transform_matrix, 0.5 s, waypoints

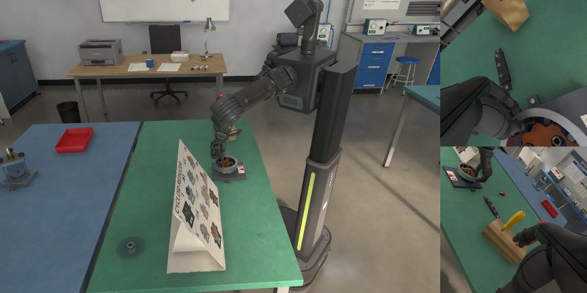R 373 -149 240, 0 0 -100, 42 91 0, 81, tips 12 -10 103, 20 89 104, 5 89 105, -8 34 55, -19 34 49. L 282 307 60, -21 16 -96, -83 49 26, 3, tips 11 -31 104, 18 -46 105, 3 -46 105, -9 -36 47, -18 -35 43. Base. Camera -482 1275 854, 54 -67 -51, -78 -63 0
right matrix: -0.908 0.420 -0.001 0.373 0.420 0.908 -0.002 -0.149 0.000 -0.002 -1.000 0.240; gripper: 0.081; thumb: 0.012 -0.010 0.103; index: 0.020 0.089 0.104; middle: 0.005 0.089 0.105; ring: -0.008 0.034 0.055; little: -0.019 0.034 0.049
left matrix: -0.515 -0.831 -0.210 0.282 -0.857 0.491 0.158 0.307 -0.028 0.261 -0.965 0.060; gripper: 0.003; thumb: 0.011 -0.031 0.104; index: 0.018 -0.046 0.105; middle: 0.003 -0.046 0.105; ring: -0.009 -0.036 0.047; little: -0.018 -0.035 0.043
base: 0.000 0.000 0.000

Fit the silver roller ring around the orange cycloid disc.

right matrix: -0.908 0.420 -0.001 0.372 0.420 0.908 -0.001 -0.149 0.000 -0.001 -1.000 0.241; ring: -0.009 0.034 0.055; little: -0.018 0.034 0.048
left matrix: -0.514 -0.831 -0.212 0.281 -0.857 0.489 0.162 0.308 -0.031 0.265 -0.964 0.035; gripper: 0.000; thumb: 0.012 -0.062 0.089; index: 0.017 -0.032 0.098; middle: 0.004 -0.031 0.097; ring: -0.009 -0.035 0.047
